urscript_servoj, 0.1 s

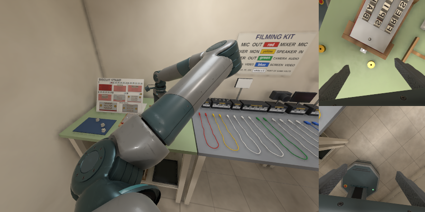R joints 117 29 -91 107 -64 95 -101, 514 -96 257, 0 0 -100, 0 -100 0, 128. L joints 117 4 106 107 67 67 75, 418 615 101, -1 0 -100, 4 100 0, 118. Torso joints 622. Base. Head 60 31. Camera 101 78 531, 43 74 -51, 86 -50 0
servoj([2.0455, 0.5077, -1.5831, 1.8729, -1.1115, 1.6536, -1.7585]) # right
rq_move(0) # right
servoj([2.0399, 0.0679, 1.8433, 1.8674, 1.1747, 1.1673, 1.3098]) # left
rq_move(19) # left
set_torso([0.622])
set_base([0.000, 0.000, 0.0000])
set_head([1.0448, 0.5351])

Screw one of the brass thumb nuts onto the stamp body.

servoj([2.0443, 0.5083, -1.5833, 1.8758, -1.1126, 1.6515, -1.7568]) # right
servoj([1.9999, 0.0286, 1.8553, 1.8327, 1.2079, 1.2004, 1.5073]) # left
set_torso([0.624])
set_base([0.000, 0.000, -0.0001])
